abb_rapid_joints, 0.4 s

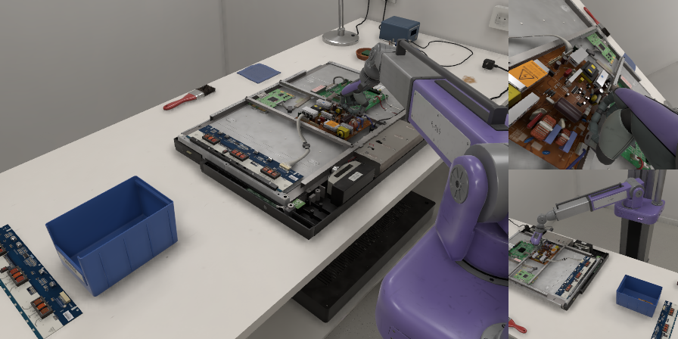R joints 43 81 228 17 -58 -49, 634 -488 864, -17 -8 -98, 98 -4 -17, 0, tips 18 41 104, 20 53 102, 7 32 74, -8 28 67, -17 30 58. Torso joints 688. Camera -45 626 1596, 57 -56 -59, -71 -70 -2
MoveAbsJ [43.5,81.3,228.5,16.9,-58.5,-49.4], vmax, fine, tool0;
g_MoveTo 0.0;
Set_thumb [17.7,40.7,104.0];
Set_index [20.3,53.1,102.2];
Set_middle [7.3,31.5,73.7];
Set_ring [-7.9,27.7,67.2];
Set_little [-16.8,30.3,58.5];
Set_torso [688.5];

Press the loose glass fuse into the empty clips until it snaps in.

MoveAbsJ [43.5,81.5,228.0,16.9,-58.7,-49.3], vmax, fine, tool0;
Set_thumb [18.7,45.2,101.5];
Set_index [20.8,50.2,100.6];
Set_middle [7.2,32.7,70.8];
Set_ring [-7.9,28.9,64.4];
Set_little [-16.7,31.1,58.1];
